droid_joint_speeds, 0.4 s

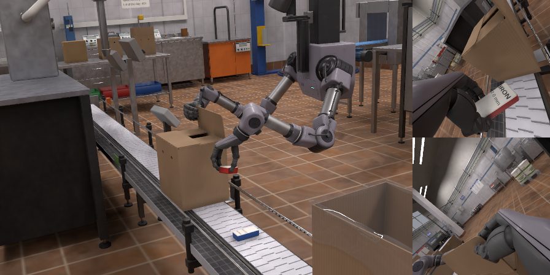R joints 36 -2 89 73 -73 34, 623 -9 809, -26 96 -7, 97 26 3, 0, tips 15 39 124, 21 53 125, 5 52 125, -11 51 122, -29 49 109. L joints 30 34 92 49 -83 -40, 601 439 671, 18 16 -97, -76 64 -4, 35, tips 15 -20 124, 23 -70 126, 5 -70 125, -12 -63 122, -32 -64 109. Torso joints 142. Base. Camera 927 2042 1237, -16 -95 -26, -98 18 -7

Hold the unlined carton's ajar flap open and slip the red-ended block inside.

[-0.27, 0.15, 0.07, 0.82, 0.29, -1.22, 1.00, 0.000, 0.000, 0.000, 0.000, 0.000, 0.000, 0.000, 0.000, 0.000, 0.000, 0.000, 0.000, 0.000, 0.000, 0.000, 0.35, -0.23, 0.45, -0.10, -0.55, -0.28, 0.79, 0.000, 0.000, 0.000, 0.000, 0.000, 0.000, 0.000, 0.000, 0.000, 0.000, 0.000, 0.000, 0.000, 0.000, 0.000, 0.000, 0.000, 0.000, 0.000]
